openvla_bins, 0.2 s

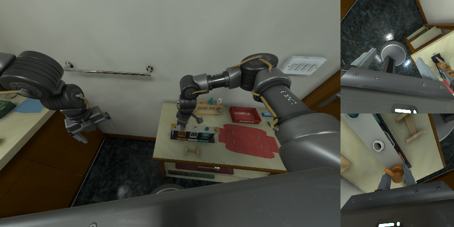R 80 76 688, 1 62 78, -44 71 -56, 32. L -304 82 489, 0 62 79, 81 -46 36, 110. Camera 1537, 0 -62 -79

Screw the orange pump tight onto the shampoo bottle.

128 128 128 129 181 195 42 128 128 128 128 128 128 255
